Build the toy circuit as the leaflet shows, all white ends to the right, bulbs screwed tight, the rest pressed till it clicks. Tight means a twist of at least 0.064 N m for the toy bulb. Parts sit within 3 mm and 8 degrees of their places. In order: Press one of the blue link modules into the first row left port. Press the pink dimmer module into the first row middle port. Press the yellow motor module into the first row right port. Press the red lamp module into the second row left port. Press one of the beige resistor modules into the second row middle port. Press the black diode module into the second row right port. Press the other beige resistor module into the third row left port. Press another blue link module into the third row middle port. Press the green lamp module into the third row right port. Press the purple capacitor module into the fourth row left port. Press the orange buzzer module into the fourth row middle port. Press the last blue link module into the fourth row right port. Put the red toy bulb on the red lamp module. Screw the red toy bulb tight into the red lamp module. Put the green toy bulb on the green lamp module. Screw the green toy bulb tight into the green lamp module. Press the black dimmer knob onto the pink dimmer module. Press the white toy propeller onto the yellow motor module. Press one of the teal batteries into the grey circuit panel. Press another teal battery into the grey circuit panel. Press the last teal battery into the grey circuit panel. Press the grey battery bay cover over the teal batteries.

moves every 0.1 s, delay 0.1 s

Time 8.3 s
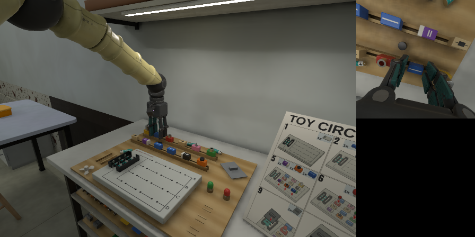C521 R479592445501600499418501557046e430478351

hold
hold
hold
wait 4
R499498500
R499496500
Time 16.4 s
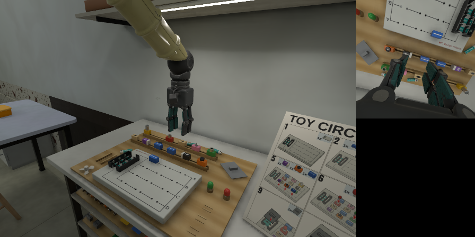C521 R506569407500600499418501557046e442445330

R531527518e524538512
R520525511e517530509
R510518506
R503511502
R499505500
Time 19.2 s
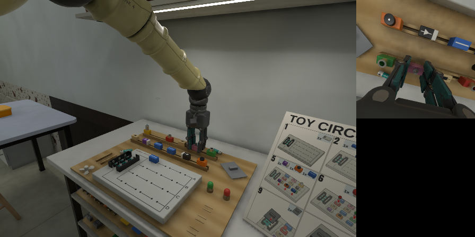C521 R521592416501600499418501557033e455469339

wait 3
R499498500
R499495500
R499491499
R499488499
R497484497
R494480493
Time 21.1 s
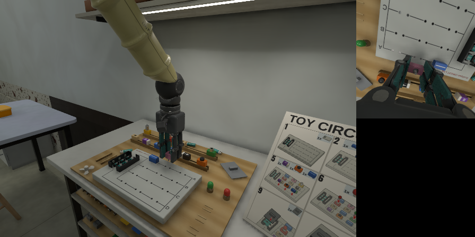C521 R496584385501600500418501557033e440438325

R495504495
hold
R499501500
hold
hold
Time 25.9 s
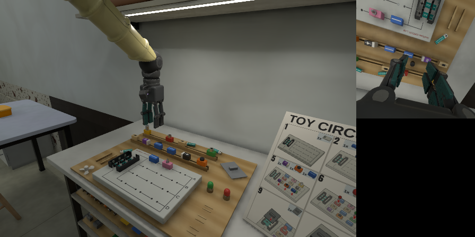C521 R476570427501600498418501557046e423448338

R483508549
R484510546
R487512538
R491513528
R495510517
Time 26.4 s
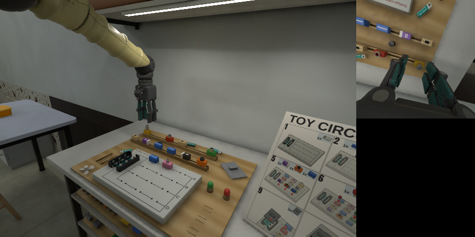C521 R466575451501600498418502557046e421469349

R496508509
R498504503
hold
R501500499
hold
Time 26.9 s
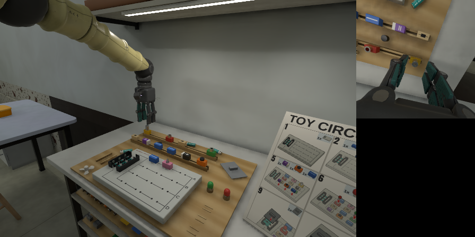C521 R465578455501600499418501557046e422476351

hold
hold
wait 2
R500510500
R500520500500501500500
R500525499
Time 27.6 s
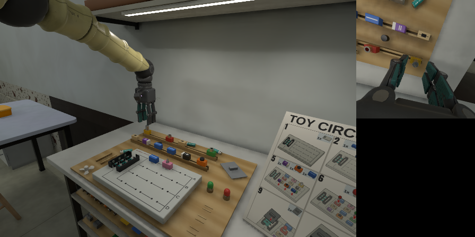C521 R465580455501600499418501557046e422477352

R500523500
R500516500
R500511499
R500508499e496505502
R500505500e496504501
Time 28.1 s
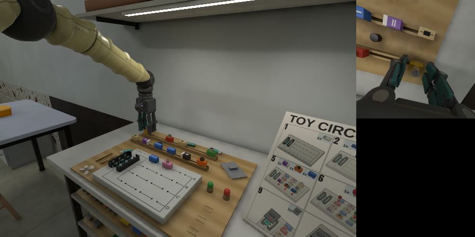C521 R465591454501600499418501558046e423483353

hold
hold
R500499500500500500478
hold
hold
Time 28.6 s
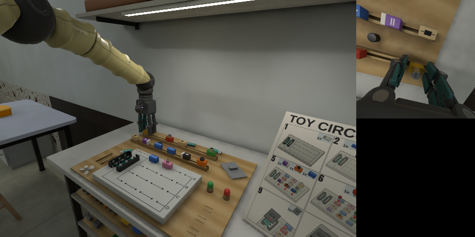C521 R465592454501600499418501558044e422484354

hold
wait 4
R499499500
R499497500
R499494500
R500490499
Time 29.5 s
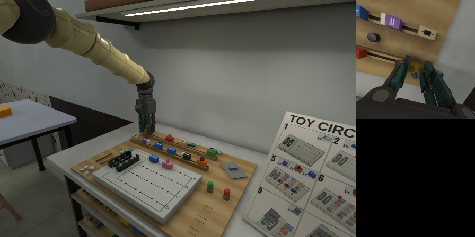C521 R465591455501600499418501558033e422484354

R501486498
R504486489
R509489478
R515489467
R519489459
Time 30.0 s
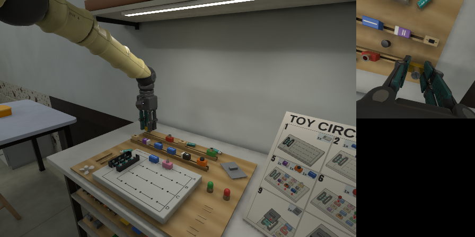C521 R468585448501600500418501558033e422475351

R520489455
R521490454
R521491453
R521492453
R522493453
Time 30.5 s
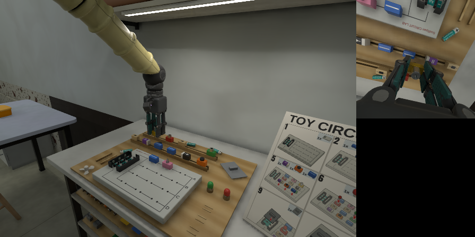C521 R481580424500600500418500558033e427455341

R522494453e510476481
R522495453
R521495454499499500500
R522497454
R522500453
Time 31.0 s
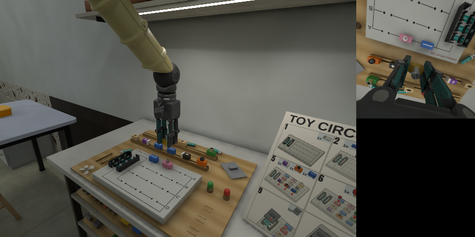C521 R494577398500600500418501557033e435441330

R521503454
R520506456
R516511465
R511514475
R506513487
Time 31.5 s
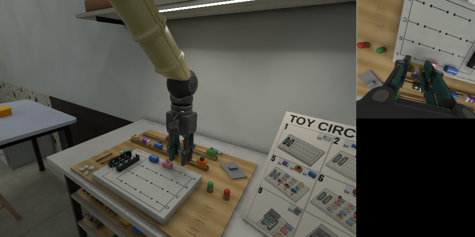C521 R506581376500600499418500557033e446435320

R502509495
R500504498
R499501499
R499500500
hold
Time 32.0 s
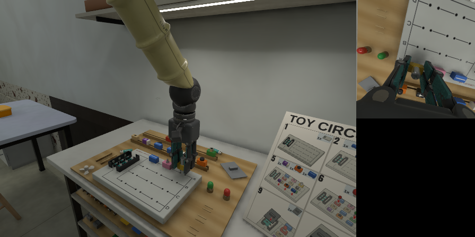C521 R507585374500600499418501557033e449436320

hold
hold
R499499501
hold
hold
hold
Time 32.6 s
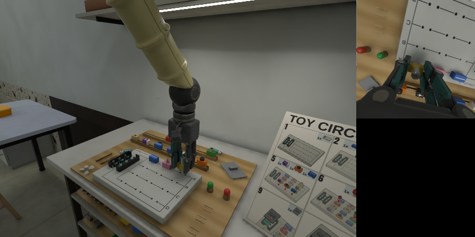C521 R507585374500600499418501557033e449436320

hold
R500499499
R500499498
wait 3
R500501500
R500502499
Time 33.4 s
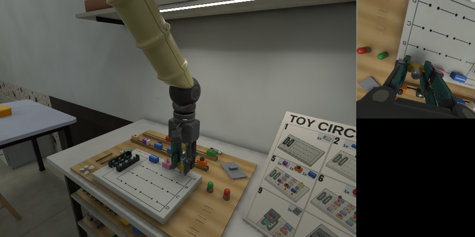C521 R507585374500600499418501557033e449436320

R500503499
R499504500
R499506500
R500508500
R500510499
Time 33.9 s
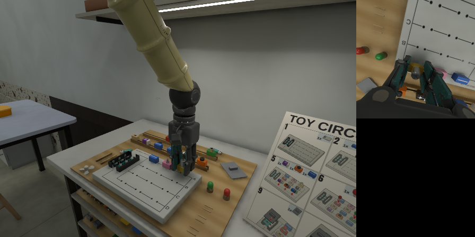C521 R507587374500600499418501557033e450437320

R500510499
R500509499
R500509499
hold
hold
R500503499
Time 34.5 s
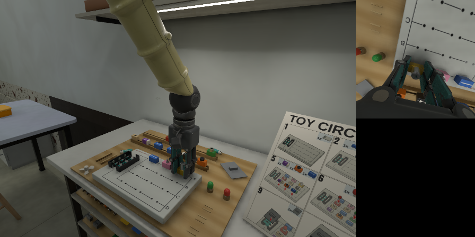C521 R507590374500600499418501557033e451439321

R500501499
R500499499
R500498499
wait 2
R500499499500500499514
R500499499500500499513
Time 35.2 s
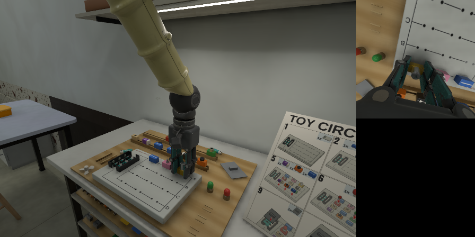C521 R507590374500600499418501557033e451439321

R500500499
hold
R499500501
hold
R499497500
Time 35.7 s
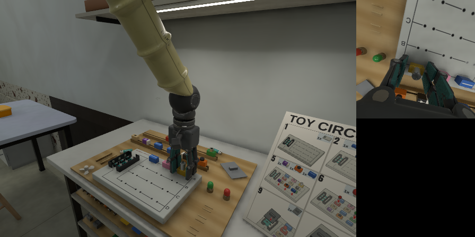C521 R507590374501600499418501557046e451439321

R499494499
R499489500
R499484500e493492497
R499478501e491489495
R499472504e490487494
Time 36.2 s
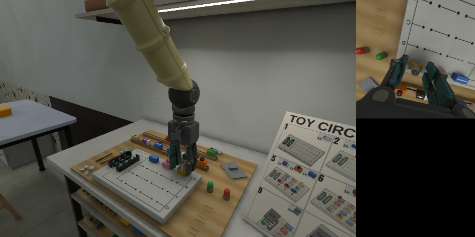C521 R507586374501600499418501557046e449436320

R497467514e486489497
R495466526e483493501
R493472536e484501509
R492481542e487509515
R492491546e490516519
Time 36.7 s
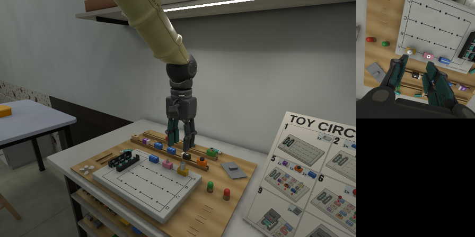C521 R504569384501600499418501557046e441432319

R492498547e493522522
R492503547e495525523
R491507547e497528524
R491511546e498530524
R491514545501499500500e498533523
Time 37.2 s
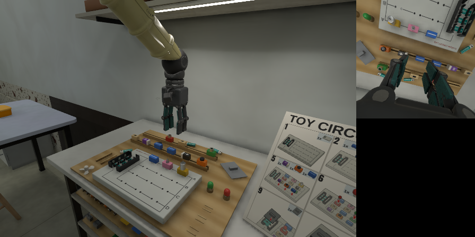C521 R499568410501600498418502557046e436444331

R492518544
R492521541
R494522531
R497520520
R500514510
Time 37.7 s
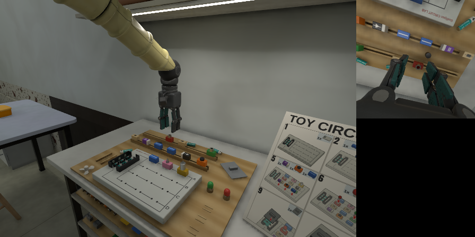C521 R494578432501600498417502556046e436463343

R499509505
R499505501
R499501500
R501499499
hold
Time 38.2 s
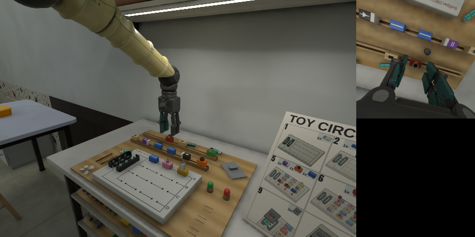C521 R493583435501600499417501556046e436468345

hold
R499500500
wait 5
R499500500
hold
hold
hold
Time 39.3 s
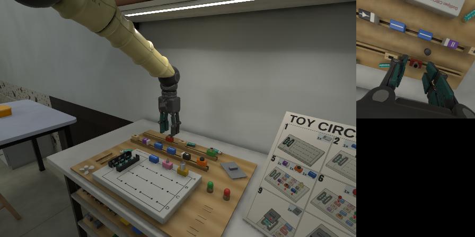C521 R493583435501600499417501556046e436468345

R500506500
R499512501
R499516501
R500516500500499500500
R500512499
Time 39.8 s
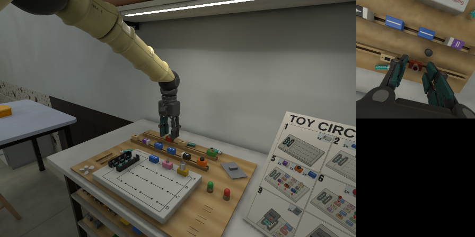C521 R493589435501600499417501556046e437471346

R499506500
R499502500
hold
R500500500500500500478
hold
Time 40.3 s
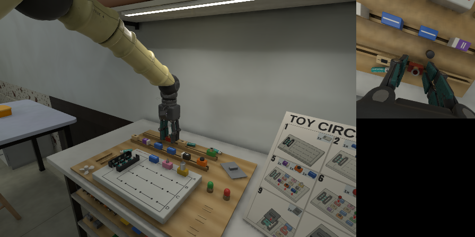C521 R493592435501600499417501556046e437473347

hold
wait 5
R499499500
R499497500
R500494500
R500489500
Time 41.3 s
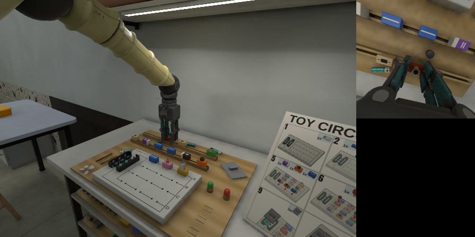C521 R493592435501600499417501556033e437473347

R499485498
R495483490
R491483480
R487482468
R483483457e483456482
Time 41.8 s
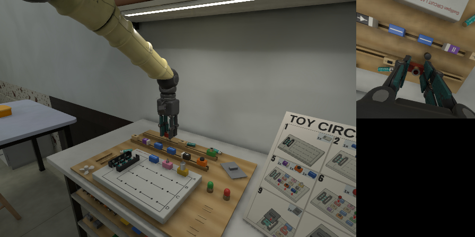C521 R492584431501600500417501556033e435464344

R480485452499501500500
R480488451
R480491451
R480495451
R480500451
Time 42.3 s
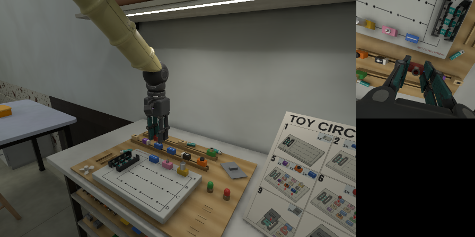C521 R483577405501600500417501556033e428441332

R481506453
R485513463
R490517476
R495516488
R498511495e501505505
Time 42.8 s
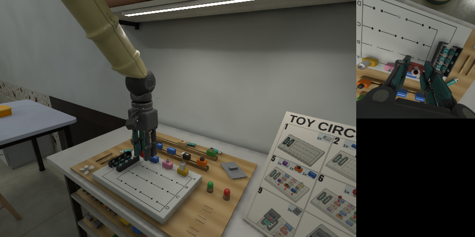C521 R475582383501600500417501556033e426431324

R499506499e500504504
Re500502502
hold
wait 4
R500501500
R500503500
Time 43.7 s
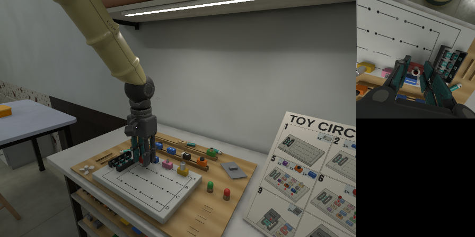C521 R474585382501600499417501556033e426433325

R500504500
R500504500
R500506500
R499508500
R500510500
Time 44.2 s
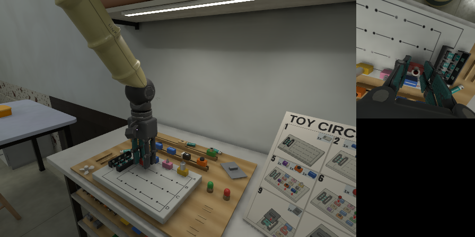C521 R475587382501600499417501556033e427434326

R500510500
R500509500
R500509500
hold
hold
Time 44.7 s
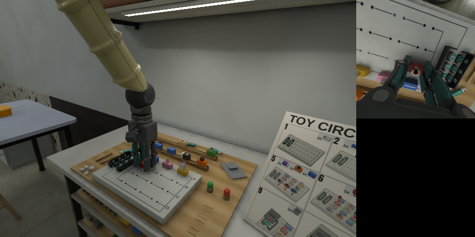C521 R475590382501600499417501556033e428436327

R500504500500500500500
R500502500
R500500500
R499499500
hold
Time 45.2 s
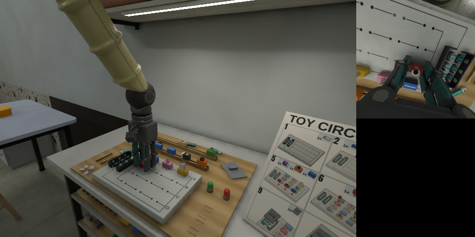C521 R475590382501600499417501556033e429435327

hold
R500499500500500500515
R500500500500500500513
hold
hold
hold
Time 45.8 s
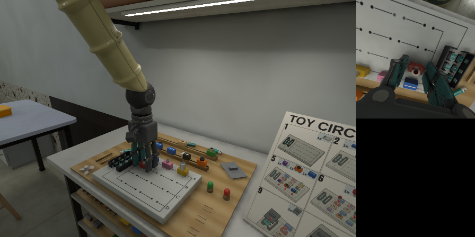C521 R475590382501600499417501556046e429435327

hold
R499497500
R499494500
R500490500
R500485500
R499477502
R497471506
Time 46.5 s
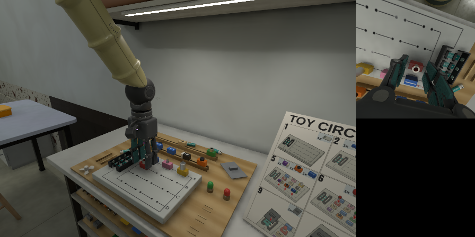C521 R475586382501600499417501556046e427433325

R494468517
R490468530e477497502
R487479541
R485492547
R484502549
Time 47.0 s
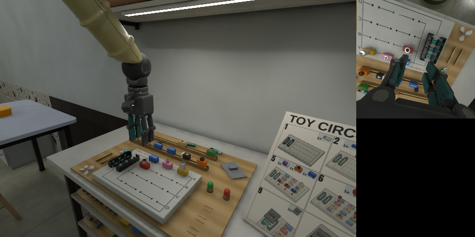C521 R470570395501600499417501556046e418430324

R485508549
R484512548
R484516548
R484520547
R486522544
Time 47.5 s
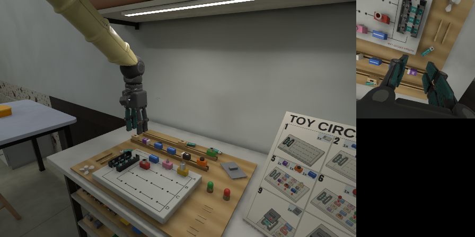C521 R460575421501600498417501556046e413445337

R489521535
R492517525
R495512515
R497509508
R498505503
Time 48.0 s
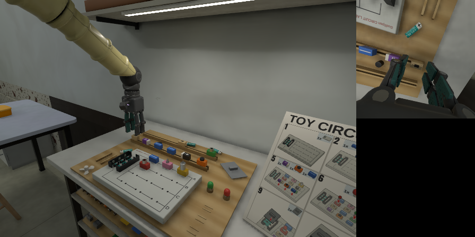C521 R454585438501600498417502556046e412461346

R499502501
R501500499
hold
hold
hold
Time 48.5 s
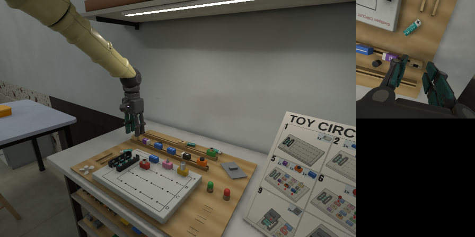C521 R454586439501600499417501556046e412462347

R500504500
R501509499e498506503
R501512499
R500511500
R501507500
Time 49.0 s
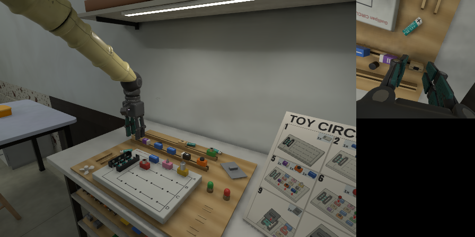C521 R454590438501600499417501556046e412465348

R501504499
R500502499
hold
hold
R499500500500500500478
hold
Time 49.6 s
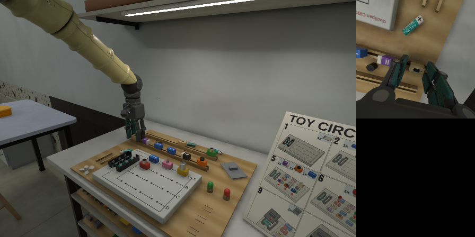C521 R455592438501600499417501556046e412466349

hold
R500499500
hold
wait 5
R500499500
R500496500
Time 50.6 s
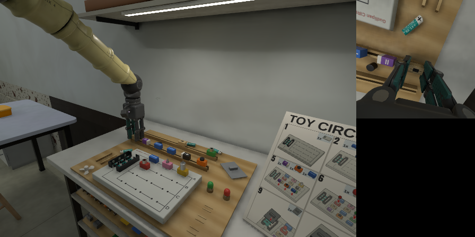C521 R455592438501600499417501556033e412466349

R500492500
R499488499
R501485495
R506484488
R511485476
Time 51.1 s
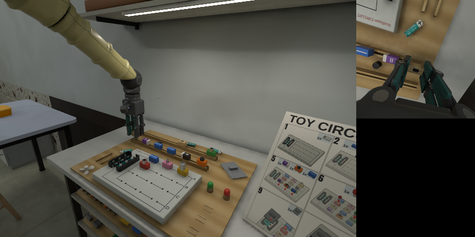C521 R455586437501600499417501556033e412462347

R516486465
R517487459
R518488457
R519490457
R520492457
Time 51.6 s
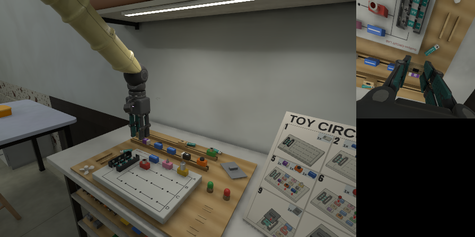C521 R465580417501600500417500556033e416447338

R521494455e510478482
R520495456
R519496456
R520498456
R520502456
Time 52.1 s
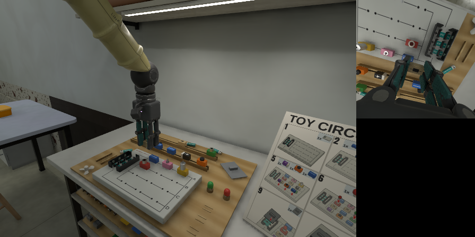C521 R477577393501600500417501556033e424434327

R519506457
R516511463
R512514473
R507515484
R503512493
